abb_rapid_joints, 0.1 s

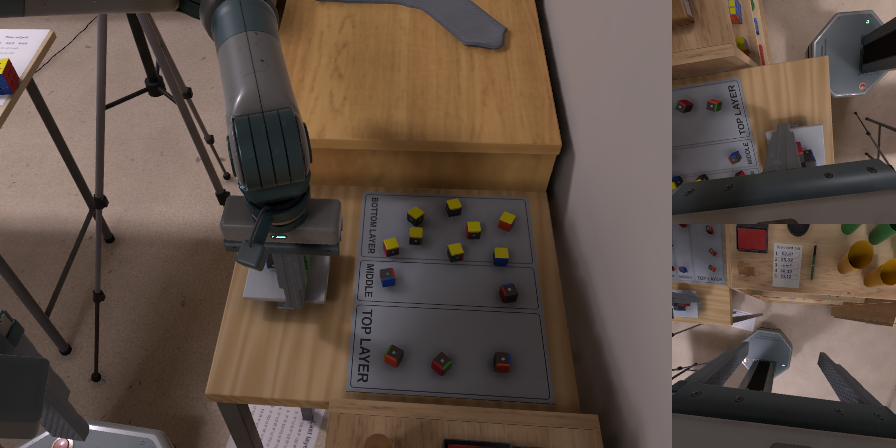R joints 100 36 -78 131 -72 98 -83, 422 -132 1196, 0 0 -100, 0 -100 0, 128. L joints 58 49 -76 121 -113 91 163, 485 241 907, 0 0 -100, -100 -8 0, 0. Torso joints 815. Base. Camera 648 -197 1603, -14 62 -77, 98 17 -5
T_ROB_R: MoveAbsJ [100.2,36.0,-78.3,131.2,-72.0,97.7,-82.7], vmax, fine, tool0;
T_ROB_R: g_MoveTo 128.0;
T_ROB_L: MoveAbsJ [57.6,49.4,-75.8,120.8,-113.4,90.9,163.1], vmax, fine, tool0;
T_ROB_L: g_MoveTo 0.0;
Set_torso [815.1];
Set_base [0.0,0.0,0.0];

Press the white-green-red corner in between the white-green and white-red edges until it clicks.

T_ROB_L: MoveAbsJ [57.5,49.9,-75.7,120.8,-113.4,90.7,162.7], vmax, fine, tool0;
T_ROB_L: g_MoveTo 0.1;
Set_base [0.1,0.0,0.0];
